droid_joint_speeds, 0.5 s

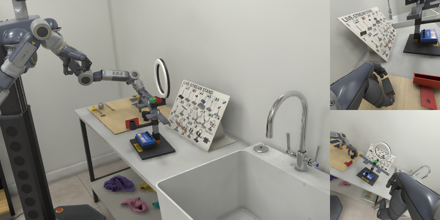R joints 91 77 -46 110 106 -99 0, 347 -332 492, -7 16 -99, 91 42 0, 23, tips 16 20 107, 17 74 107, 6 43 74, -10 40 66, -22 39 59. L joints 41 38 -35 43 63 -65 -50, 555 290 74, -15 -31 -94, -91 42 0, 59, tips 15 -10 125, 24 -84 126, 6 -84 125, -10 -40 66, -21 -39 59. Torso joints 741. Base. Camera 725 -1693 828, -2 93 -36, 100 0 -8

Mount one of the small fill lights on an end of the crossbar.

[0.00, 0.00, 0.00, 0.00, 0.00, 0.00, 0.00, 0.76, 0.000, 0.000, 0.000, 0.000, 0.000, 0.000, 0.000, 0.000, 0.000, 0.000, 0.000, 0.000, 0.000, 0.000, 0.000, -0.04, 0.01, 0.02, -0.10, 0.03, 0.05, -0.08, 0.42, 0.000, -0.006, 0.000, 0.000, 0.008, 0.002, 0.000, 0.008, 0.000, 0.000, 0.000, 0.000, 0.000, 0.000, 0.000, 0.000, 0.000, 0.000, 0.000]
